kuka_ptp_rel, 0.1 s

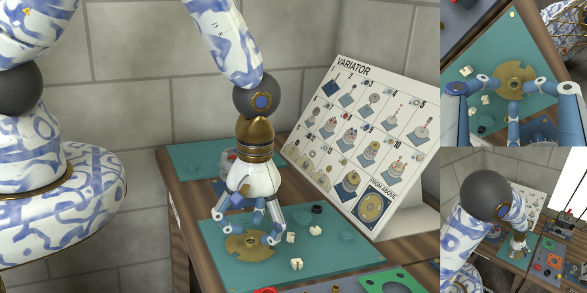R joints 30 34 11 119 -13 27 -123, 432 -143 840, 0 0 -100, -39 92 0, 39, tips 0 -33 137, 21 12 132, -22 13 132. Torso joints 544. Base. Camera 205 -702 1265, 26 88 -40, 96 -29 0

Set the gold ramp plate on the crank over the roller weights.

GRIP(38.8)
